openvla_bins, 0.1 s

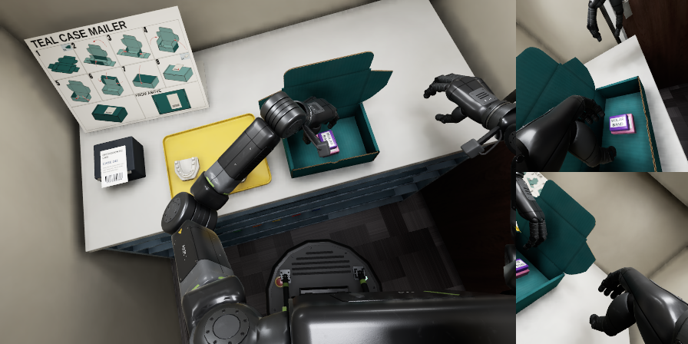R 423 -159 720, -6 -2 100, -41 -91 -4, 44, tips 15 17 124, 21 76 125, 4 77 126, -13 77 122, -28 79 110. L 159 -105 794, 10 32 94, -77 63 -13, 57, tips 15 -11 124, 21 -83 125, 3 -83 125, -12 -84 121, -27 -86 110. Base. Camera 1704, -10 -32 -94

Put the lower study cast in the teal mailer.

128 128 128 128 128 128 117 128 128 128 128 128 128 128 128 128 128 128 128 128 128 128 123 129 128 127 123 114 164 128 129 128 128 127 128 128 128 128 128 127 128 128 127 128 128 128 128
